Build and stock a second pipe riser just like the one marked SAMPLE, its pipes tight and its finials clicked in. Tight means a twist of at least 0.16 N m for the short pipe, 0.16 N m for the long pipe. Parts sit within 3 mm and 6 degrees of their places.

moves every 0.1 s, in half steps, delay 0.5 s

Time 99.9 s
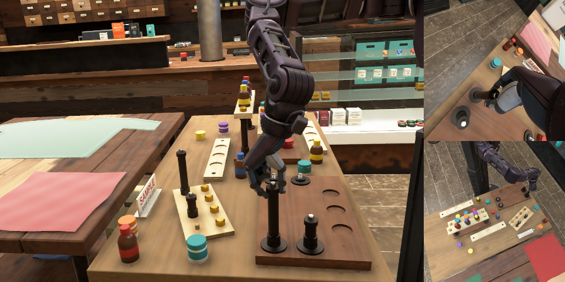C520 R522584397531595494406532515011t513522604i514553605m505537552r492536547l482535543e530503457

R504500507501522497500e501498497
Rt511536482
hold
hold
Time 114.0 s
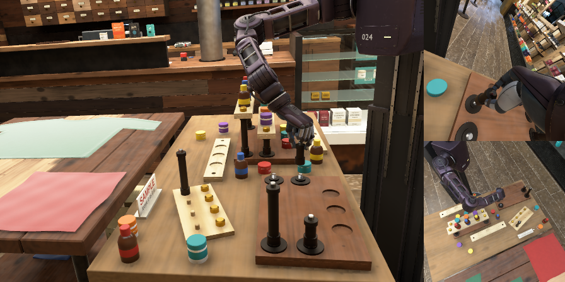C520 R553589468500600500587500450011t513523604i512555605m506537552r491536547l482535543e528517536

hold
R502498499
hold
R502500499
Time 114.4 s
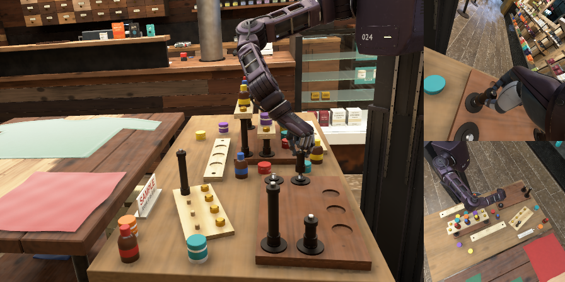C520 R553595466500600501587501450011t513523604i512555605m506537552r491536547l482535543e529520533

R502502499
R502504499502500499500
R502506499
R502510499
R503510501
R503510501
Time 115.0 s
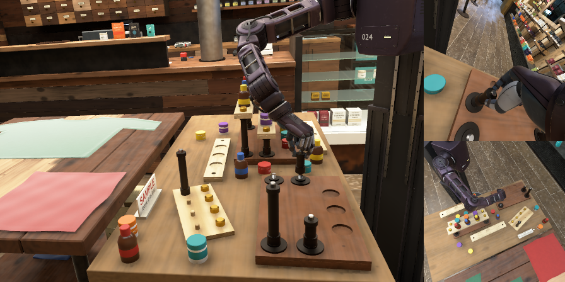C520 R552595466500600501587501450011t513523604i512555605m506537552r491536547l482535543e529521533

R502510499
R502506499
R502502499
hold
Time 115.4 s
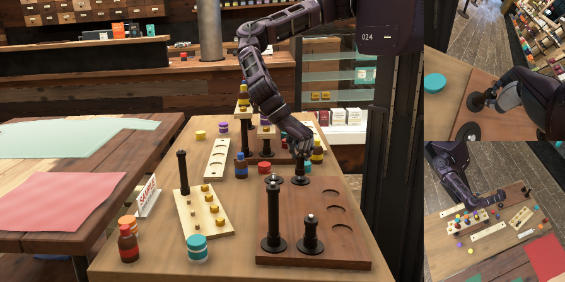C520 R552597466501600502587501450011t513523604i512555605m506537552r491536547l482535543e530522533

hold
R503500501500516500500t504530487i506469485
R501498502500536500500t503526489i505472488e492486521
R500500500501558502500t503524491i504475490
R500500500501574502500t503521493i504477492
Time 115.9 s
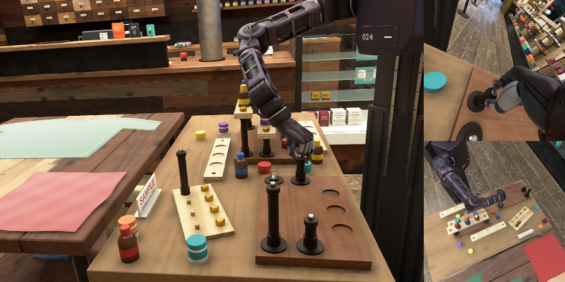C520 R552598466501600502587500450010t513523604i512555605m506537552r491536547l482535543e530524532

R501500502498570501500t503519493i501478492
R502500503499558498500t505518494i498479492
R504500502499546498500t507517494e496486509
R503500501500544500500i504480493
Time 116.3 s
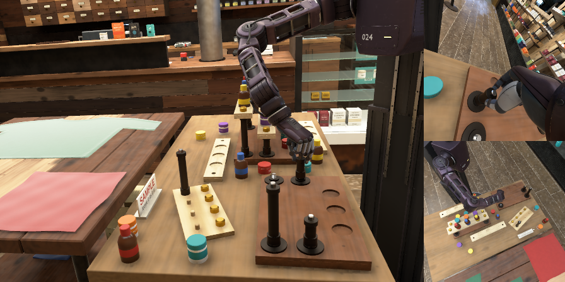C520 R552598466501600502577501436011t512523604i513556605m506537552r491536547l482535543e530522534

R506500501500556500500t504518494i502481493
R504500502501576502500
R502500503501590502500t505518495e537596548
R501500502499596503500i503482494
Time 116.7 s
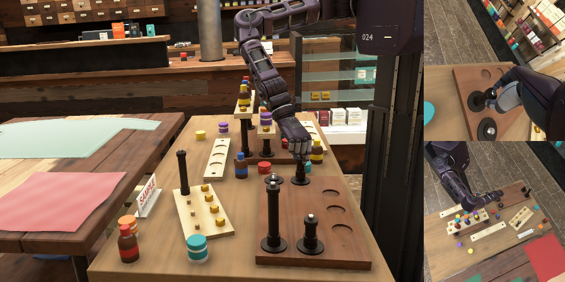C520 R552598466501600501541501409011t512523604i513556605m506537552r491536547l482535543e527513536

R501500502498596501500t504517495
R504500502498596501500e540568480
R504500502501582502500
R506500499501558502500e505508455
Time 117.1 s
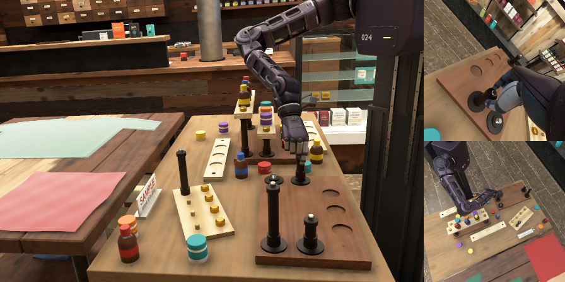C520 R552598466502600501497501400011t512523604i512556605m506537552r491536547l482535543e530527547

R510500494500540500500e462434420
R508500497500536500500e446376386
R503500501502536499500e465370376
R501500502503540501500e492394385
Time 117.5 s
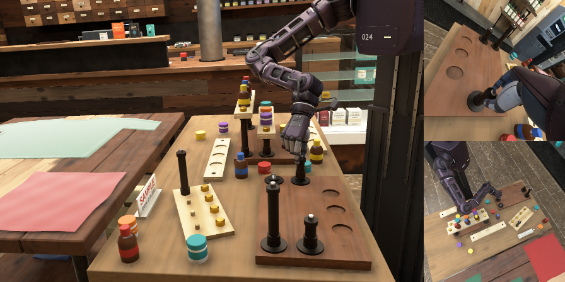C520 R552598467502600499442501419011t514523604i513556605m506537552r491536547l482535543e538542548

R503498501503544501500e513416391
R501498502503538501500e519442417
R500500500503522501500
hold
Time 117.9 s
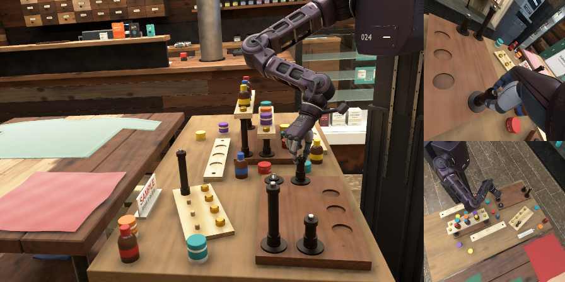C520 R553599467502600497416500446011t512523604i513557605m506537552r491536547l482535543e534532533

hold
R502500499504494500500t502514496i502485495
R503500498506486499500t500505499i500494499
R502500496507464496500t499499500i500501500
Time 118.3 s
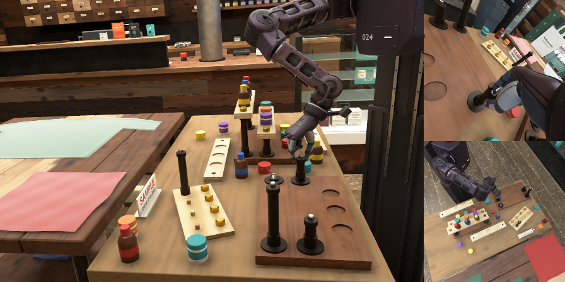C520 R553598467501600497405500470011t514523604i513556605m506537552r491536547l482535543e534515512

R501502497506442491500t499497500i500503500e480488540
R502504496510420486500t500495500i501505500e470498573
R501502497512406485500t499495500i501505500m500499504r500500502l500499503e472504583
R501500497515400486500m500498506r500499503e480506571
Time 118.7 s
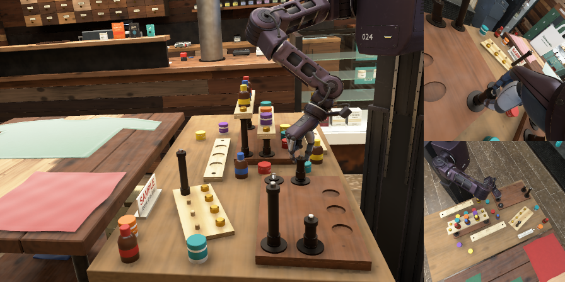C520 R553599467501600499405501469012t515522604i513556605m506537552r491536547l482535543e535514511

R502502496517400489500i500501500m500499507r500498506l500498505e489498542
R505502492519398493500m500500505e496490509
R506500491518400496500t499500500m500501504r500500503l500500502e503474475
R506500494515400498500r500500502l501500501e508462455
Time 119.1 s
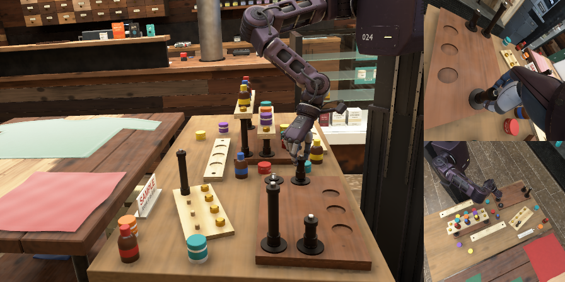C520 R553599467506600506423509437016t514520604i512560605m506537552r491536547l482535543e531512518

R505500497510402501500r500500502l501500501e512462448
R503500498507404503500m500500501e507494477
R506500501502404503500l500500501e501536506
R506500506502402499500l500500501
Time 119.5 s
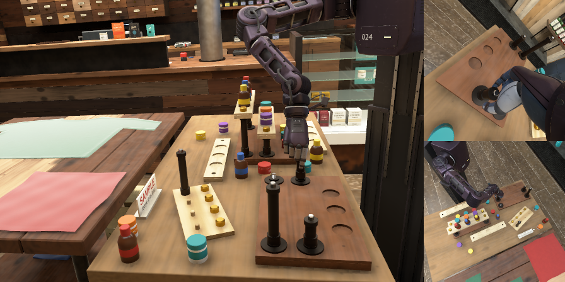C520 R553600467501597525493525403021t513516604i513562605m506536560r492534553l482533548e529511527

R504498507500398500500
R505500504500398500500
R504500502500398500500
R504500502500398500500e512512474
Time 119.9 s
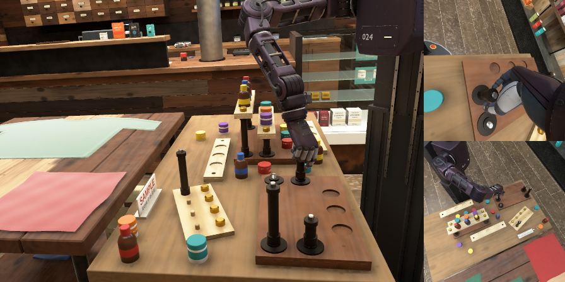C520 R553600466481595526555532423021t513516604i513562605m506537562r492534555l482533549e531506519

R500500504500398500500
R500500504500400500500e512498469
R499500503501398502500
R499498503501398502500
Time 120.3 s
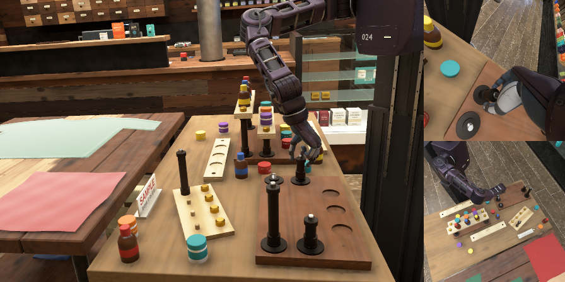C520 R553600467470595510590532470021t513516604i513562605m506536562r492534555l482533550e531513519

R498498501500400500500e510490478
R498498501500416500500
R500500500500436500500
R502500499500464500500
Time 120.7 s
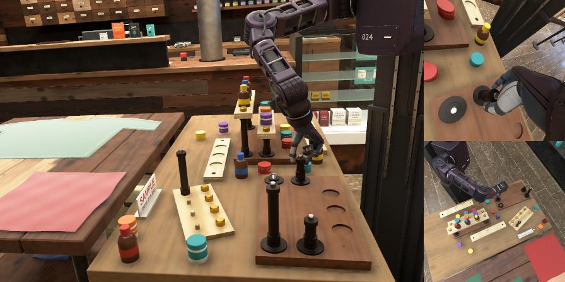C520 R553600467473595485584531545021t513516604i513562605m506536562r492534555l482533550e534515514

R503500501501486502500
hold
hold
R502498499500504500500t500504500i500496500
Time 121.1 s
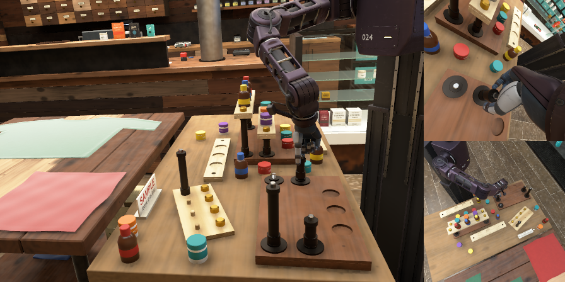C520 R553600467486595472543531584021t513516604i513562605m506536562r492534555l482533550e536514509

Rt500505500i500495500
R502500499498506501500t500505500i500495500
R504500500498512501500t500504500i500495500
R504500500500528500500t500499500i500495500
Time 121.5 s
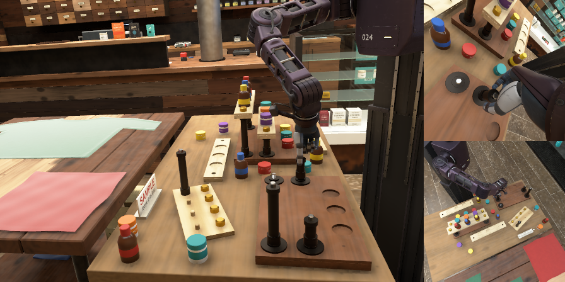C520 R553600467490595470529531591021t513516604i513562605m506536562r492534555l482533550e536513508

R504500500500548500500e497500507
R505500497500578500500t501507498i501494498
R506498494500600500500t501514497i501488496m500500497r500500498l500500498
R506498494500612500500t501514497l501500498e488504526
